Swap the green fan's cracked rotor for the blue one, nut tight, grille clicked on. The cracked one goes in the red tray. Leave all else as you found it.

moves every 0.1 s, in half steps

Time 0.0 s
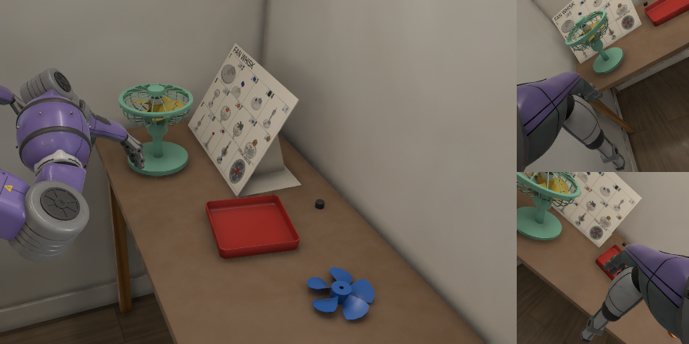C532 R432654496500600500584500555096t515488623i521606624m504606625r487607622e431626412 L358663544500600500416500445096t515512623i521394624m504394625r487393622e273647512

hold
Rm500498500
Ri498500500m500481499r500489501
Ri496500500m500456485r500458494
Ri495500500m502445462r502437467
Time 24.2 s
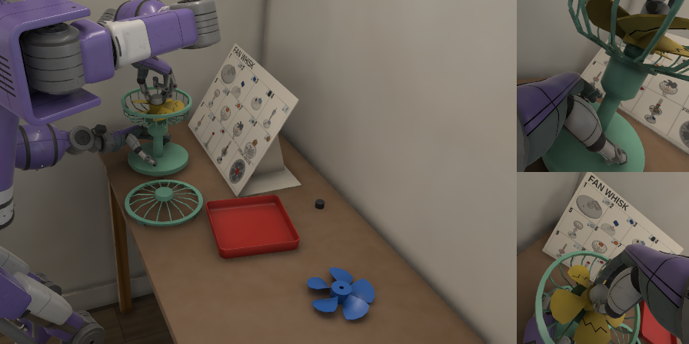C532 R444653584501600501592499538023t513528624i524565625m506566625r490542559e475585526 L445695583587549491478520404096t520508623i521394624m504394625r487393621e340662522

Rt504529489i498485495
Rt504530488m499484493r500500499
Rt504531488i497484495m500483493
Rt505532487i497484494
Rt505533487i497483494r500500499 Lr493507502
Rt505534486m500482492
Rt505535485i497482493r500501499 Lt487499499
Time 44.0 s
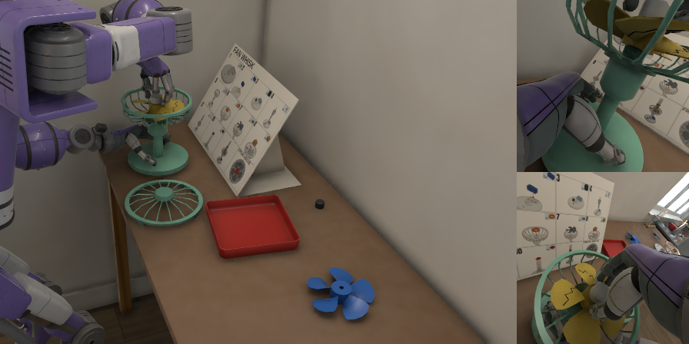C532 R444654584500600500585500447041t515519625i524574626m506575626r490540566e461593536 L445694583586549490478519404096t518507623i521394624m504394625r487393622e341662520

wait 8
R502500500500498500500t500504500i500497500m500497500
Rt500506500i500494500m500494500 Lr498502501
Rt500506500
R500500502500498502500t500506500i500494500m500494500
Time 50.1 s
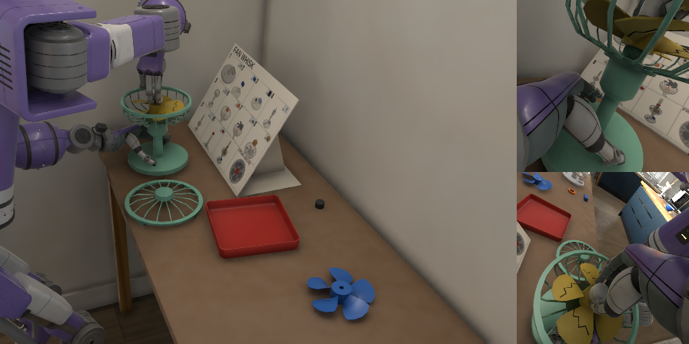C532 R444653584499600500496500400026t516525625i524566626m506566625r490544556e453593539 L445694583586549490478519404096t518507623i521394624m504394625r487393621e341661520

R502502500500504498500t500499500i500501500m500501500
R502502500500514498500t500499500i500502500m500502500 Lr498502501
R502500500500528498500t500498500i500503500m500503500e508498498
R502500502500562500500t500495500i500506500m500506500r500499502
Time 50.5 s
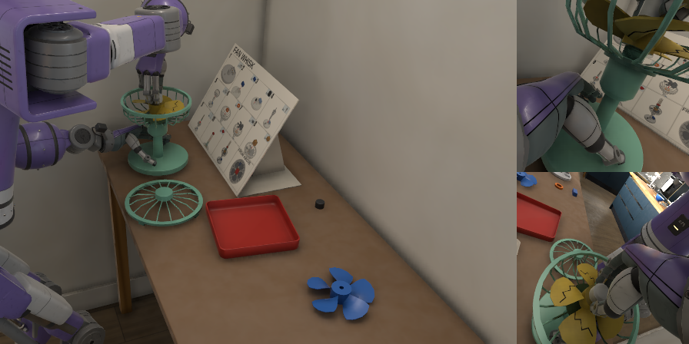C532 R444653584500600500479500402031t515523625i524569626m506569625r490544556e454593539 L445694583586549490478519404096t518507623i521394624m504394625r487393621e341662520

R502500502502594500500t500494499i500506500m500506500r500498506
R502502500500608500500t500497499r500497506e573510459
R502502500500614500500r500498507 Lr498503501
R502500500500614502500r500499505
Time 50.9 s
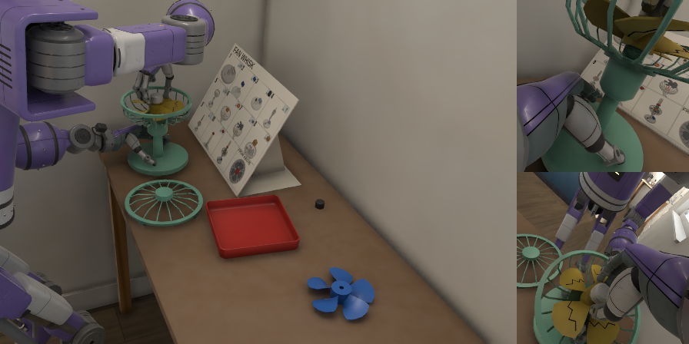C532 R444654584501600500416501446040t515519624i524574626m506574625r490540563e468596531 L445694583586549490478519404096t518507623i521394624m504394625r487393621e341662520

R500500500500610502500e592510417
R500500500500614502500
R500500500500610502500r500500501e575496409
R500500500502612502500
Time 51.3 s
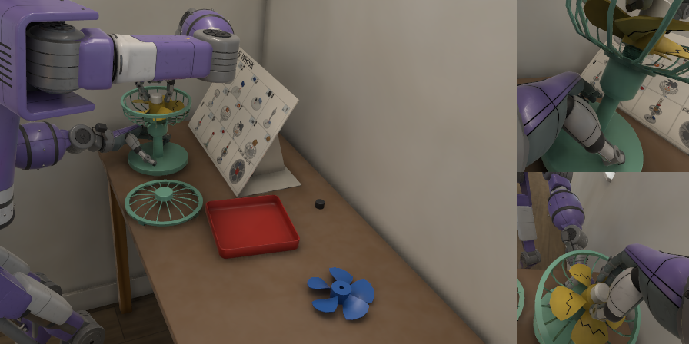C532 R445653584501600499404501527040t515519624i524574626m506574625r490540566e485597513 L445694583586549490478519404096t518507623i521394624m504394625r488393621e341662520

R500500500502608500500e550462431
R500500500502592500500 Lr498503502
R498500500502574502500e517446476
R498500500502564502500
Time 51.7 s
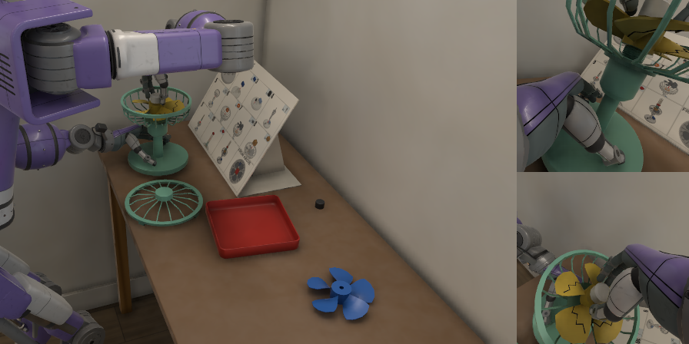C532 R444653584501600500439501579040t515519624i524574626m506574625r490540566e493587503 L445694583586549490478519404096t518507623i521394624m504394625r488393622e341662520

R500500500500564502500e500452498
R498500500500564502500
R498500500500566502500 Lr498502500
R500502500500570500500
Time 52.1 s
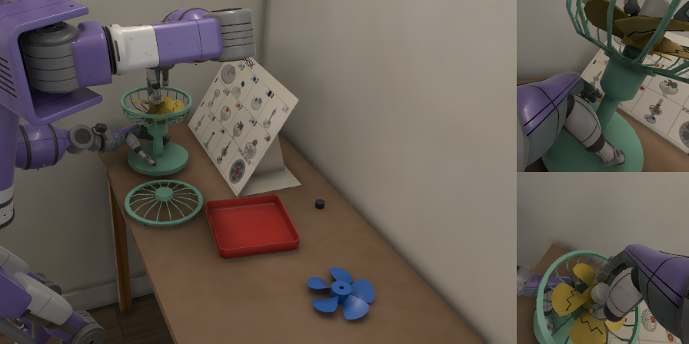C532 R444653583500600499483501598040t515519624i524574626m506574625r490540566e493582503 L445694583586549490478519404096t518507623i521394624m504394625r488393622e341661520

R502500502500586500500e487524525
R501500504500602500500
R501500504500612500500e459526565
R501500504500614500500 Lr497503500
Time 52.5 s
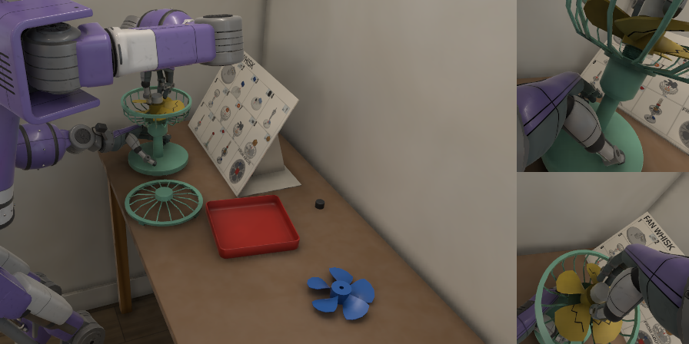C532 R444653584499600500554501584040t515519624i524574626m506574625r490540566e488588511 L445694583586549490478519404096t518507623i521394624m504394625r488393622e341662520

R500500502500612498500e437524576
R500500500500614498500
R500500500498614498500e428504570
R500504498498604498500e428472564
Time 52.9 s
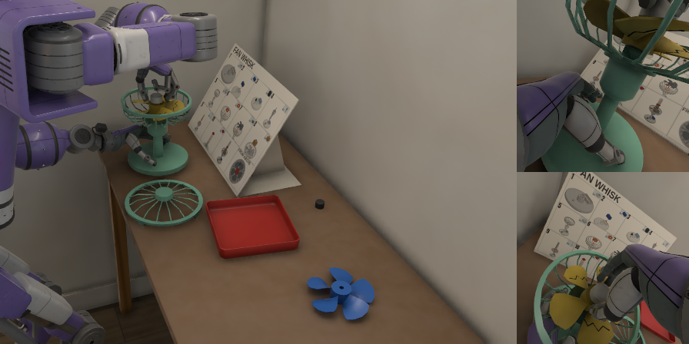C532 R445653584499600500599501517040t515519624i524574626m506574625r490540566e475592526 L445694583586549490478519404096t518507623i521394624m504394625r487393621e341662520

R500500500498568498500
Re481488515 Lr498502501
R500502500500504500500
Lr498502502
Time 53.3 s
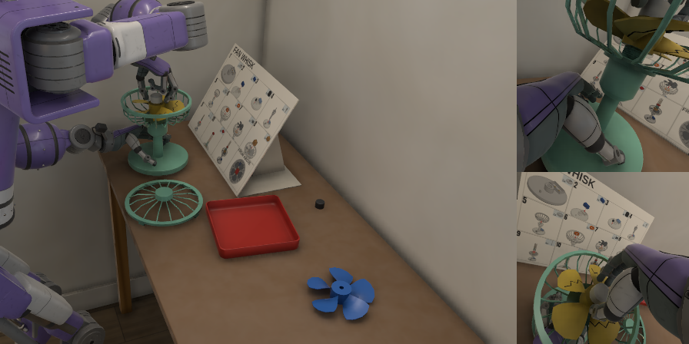C532 R444653584500600500600500497040t515519624i524574626m506574625r490540566e468588531 L445694583586549490478519404096t518507623i521394624m504394625r487393621e341661520

R500500500
R500500500498500500500
Lr498503501
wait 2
Lr498502500
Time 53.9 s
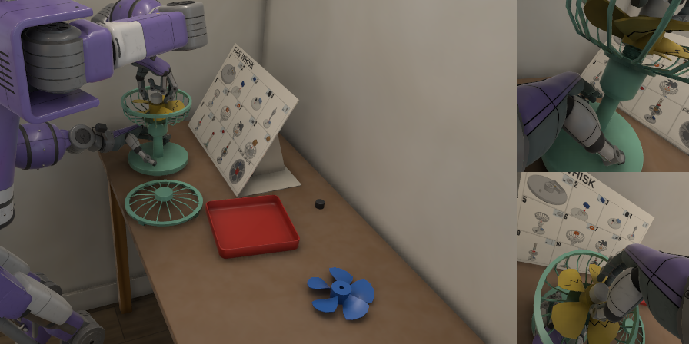C532 R444653584500600500600500497040t515519624i524574626m506574625r490540566e468588531 L445694583586549490478519404096t518507623i521394624m504394625r488393622e341661520

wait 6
Rt500503500i499496500m500497500
Rt500508500i499494500m500495500
R502500502500498500500t500509500i500494500
Rt500503500i500494500m500495500
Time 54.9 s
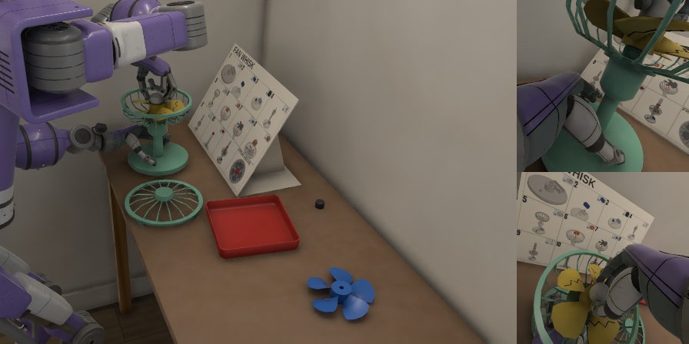C532 R444653584500600500600500497029t515525624i523569626m506570625r490540566e468588531 L445694583586549490478519404096t518507623i521394624m504394625r488393622e341661520

R500500502500498500500t500498500m500495500 Lr498503500
R500500502500498500500t500508498i499495499m500496499r500500499
Rt502525492i499489496m499491496r500500497 Lr498503501
R500500500500490500500t504536486i498483493m499485493
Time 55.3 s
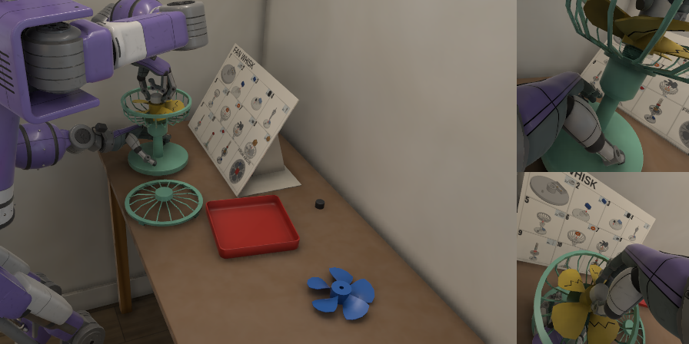C532 R444653584500600500600500499025t515526624i524565625m506566625r490540565e468588531 L445694583586549490478519404096t518507623i521394624m504394625r487393621e341661520

R500500500500456500500i498483493r500500497
R502500502500418500500t504535486i497481494m500483493r500500497e549470462
R502498502500396502500t504536484i497480493m500483492
R500498500500390502500t504538483i497480493m500483492r500500497e565466436
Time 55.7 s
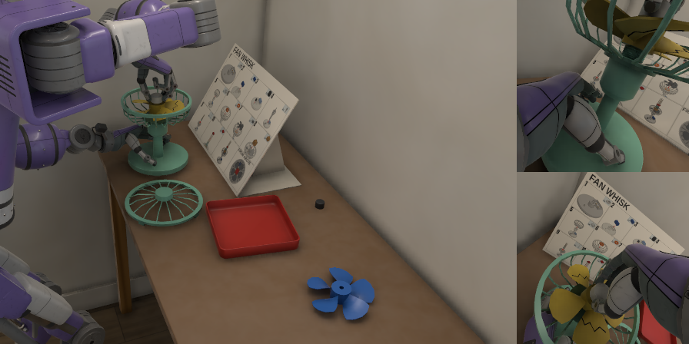C532 R444653584500600500588500548023t515527624i524565625m506565624r490540561e477583524 L445694583586549490478519404096t518507623i521394624m504394625r487393621e341662520

R500500500500388500500t504535485i497482494m499485494r500501497
R500500500500386500500t503529489i497486495m499488495e557476427
R500500500500388500500t502522493i497489497m500491497r500501497
R500500500500390502500t502517495i498491497m501493497r500501498e534474443
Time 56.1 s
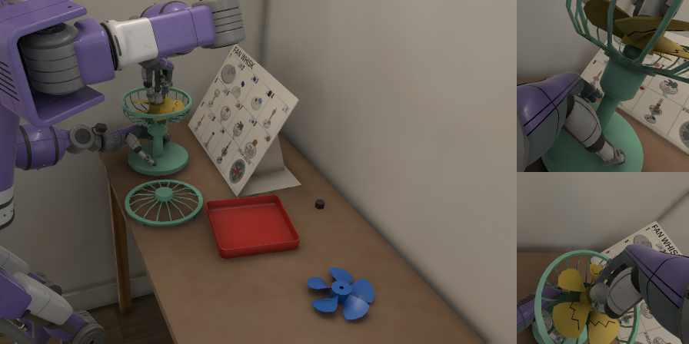C532 R444653584501600499524501597023t515528624i524565625m506566625r490541558e489578510 L445694583586549490478519404096t518507623i521394624m504394625r487393621e341662520

R500500500500412502500t501514497i499492498m501495498r500501498
R500500500500434502500t501511497i499493498m500495498r500501499e498456490
R498500500498446502500t501514497i499491498m500493498r500501499
R500500500498448500500t502520494i498488496m500490496
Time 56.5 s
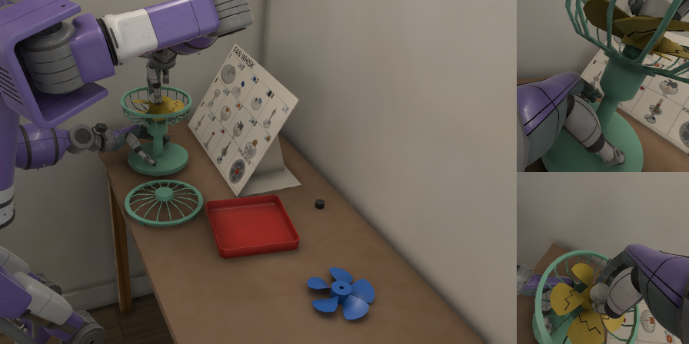C532 R444653584500600499470501595024t514527624i524566625m506567625r490543556e489570506 L445694583586549490478519404096t518507623i521394624m504394625r487393621e341661520

R500498502500450500500t503526491i498485495m499487495e502504500
R500498502502452500500t504527491e518550488
R500498500500450500500t504528490i497485495m500487495e523578482
R500498502500448500500e514584489
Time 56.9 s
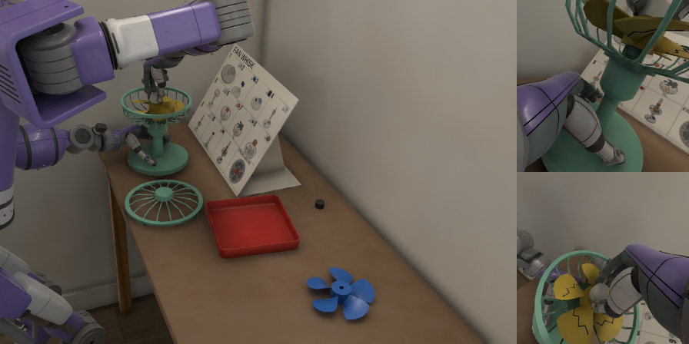C532 R444653584501600499438501578023t515527624i524565625m506566625r490543555e491577505 L445694583586549490478519404096t518507623i521394624m504394625r487393621e341662520

R500498500500442500500t503526491i498486496m500488496e502586502
R500498500500422500500t502524492i498487496m500490496e486592520
R500500500500402500500t502521494i498488497m500491497
R500500500500390502500t501517495i498490497m500493497
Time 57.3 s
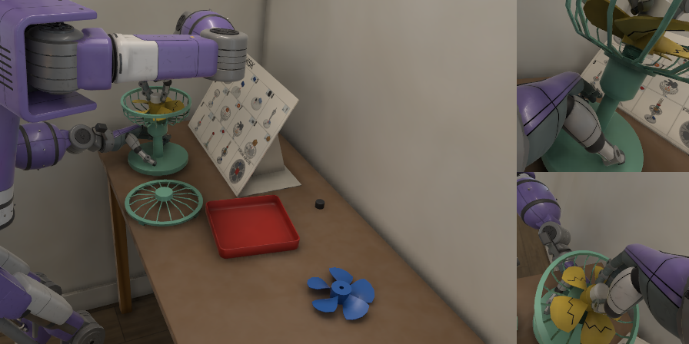C532 R444653584501600500406501534024t515527624i524565625m506566625r490543555e488595510 L445694583586549490478519404096t518507623i521394624m504394625r488393622e341662520

R500498500500388500500t501515496i499491498m500494498
R500498500500388500500t501513497i499492498m500495498e420494588
R500498500500390498500t501512497 Lr498502501
R500498500502388498500i498493498
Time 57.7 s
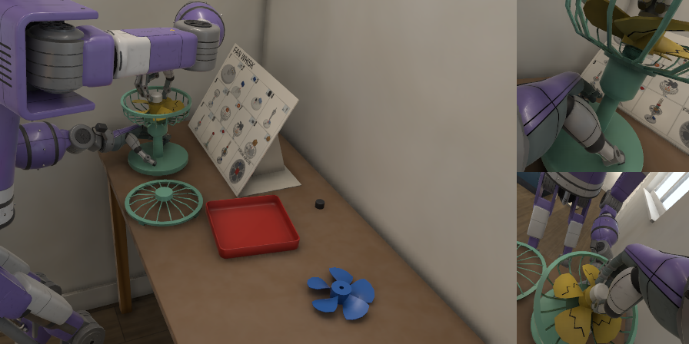C532 R444653584499600500407499464024t515526624i524565626m506566625r490543555e473596527 L445694583586549490478519404096t518508623i521394624m504394625r487394622e341661520

R502502500501386496500
R502500502499390496500t502514497e416480552
R502498502499400496500t502518495i499491497m500493498
R502498502499438496500t502520494i499490497
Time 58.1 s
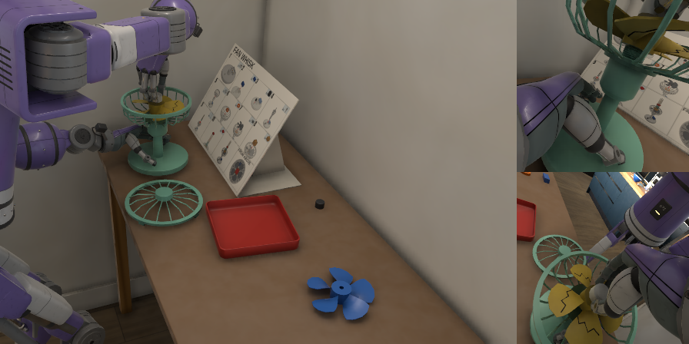C532 R444653584498600500471500404024t515526624i524565625m506565625r490543555e456593538 L445694583586549490478519404096t518507623i521394624m504394625r488393622e341662520

R502500502501478496500t502521494
Rt502520494m500493497
hold
R502500502500500498500 Lr497502501
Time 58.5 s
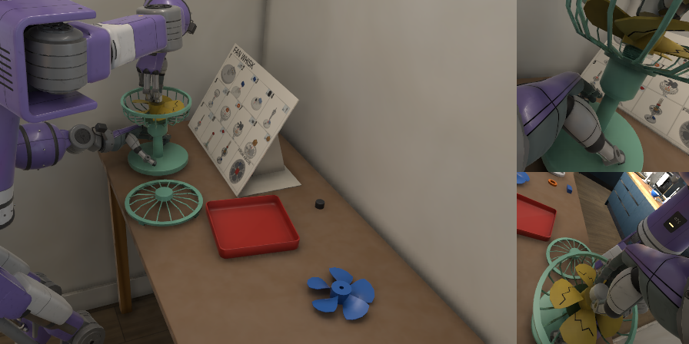C532 R444652584499600500480500402024t515526624i524565625m507566625r490543555e455593539 L445694583586549490478519404096t518507623i521394624m504394625r488393622e341662520

hold
hold
hold
Lr497502500
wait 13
Lt492500499
hold
Lr498502501
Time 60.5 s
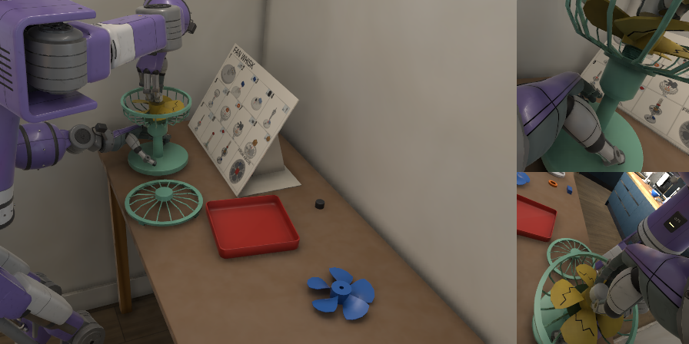C532 R444652584500600500480500402024t515527624i524565625m507566625r490543555e455593539 L445694583586549490478519404096t518507623i521394624m504394625r487393622e341662520

Lt492500500
Lr498502501
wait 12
R500480500
R502458498500502500500e514470497
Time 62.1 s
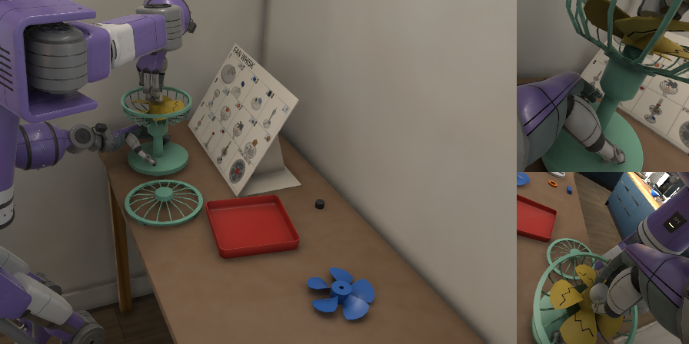C532 R444651584500600500480500402024t515526624i524565625m507566625r490543555e455592539 L445694583586549490478519404096t518507624i521394624m504394625r487393622e341662520

R506452482500510500500e539464483
R513462460500520500500
R525484429500532500500t503519495m500493498e602476434
R531504401500544502500e621480409
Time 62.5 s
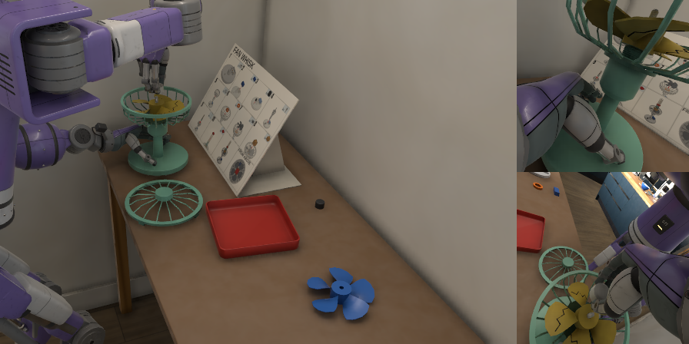C532 R447643575501600501467501406024t515527624i524565625m507566625r490543555e469585531 L445694583586549490478519404096t518507624i521394624m504394625r487393622e341662520

R533520386498556502500e620496386
R533532384498562502500e605510375
R531540386498566502500e591526362
R532546388498568502500 Lr498503500
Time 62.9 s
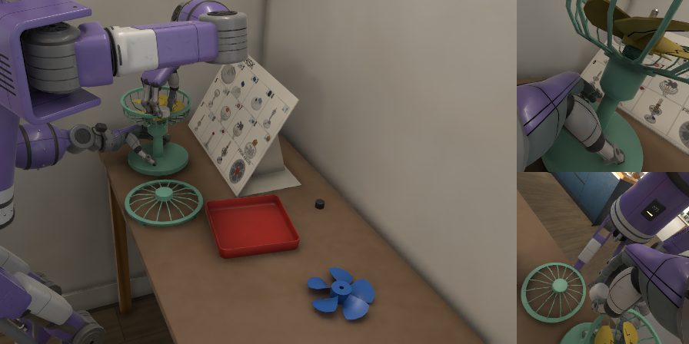C532 R454649551501600501430501428024t516527624i524565626m507566625r490543555e492586505 L445694583586549490478519404096t518507624i521394624m504394625r487393622e341662520

R534550388498572502500
R532550390498574502500
R532554390498574500500e520514329
R531558392500574500500e500508330 Lt493500499
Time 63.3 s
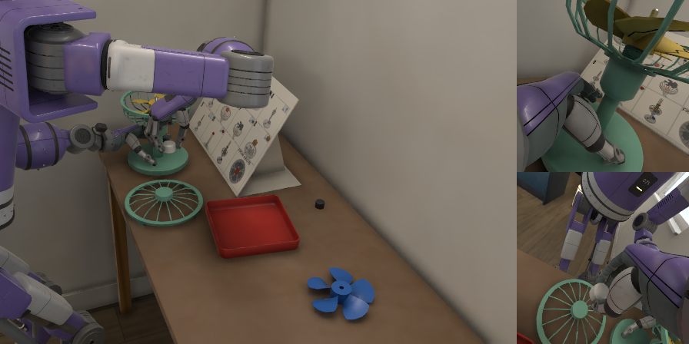C532 R461660527501600500403501475024t516527624i524565626m507566625r490543555e501592469 L445694583586549490478519404096t518507624i521394624m504394625r487393621e341662520

R530558397500572502500 Lr498502501
R530560399500570502500
R532566396500570500500 Lr498503502
R530568399498566500500
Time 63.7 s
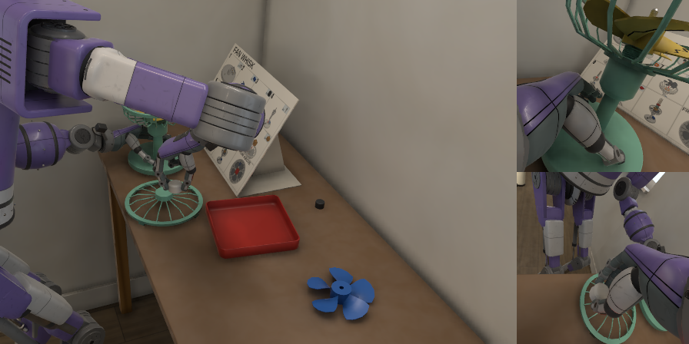C532 R467673505500600500404500528024t516527624i524565626m507566625r490543555e494593436 L445694583586549490478519404096t518507623i521394624m504394625r487393621e341661520

R527572403498562500500
R526578408500556500500 Lr498503501
R524580425500546500500
R518574446500536498500
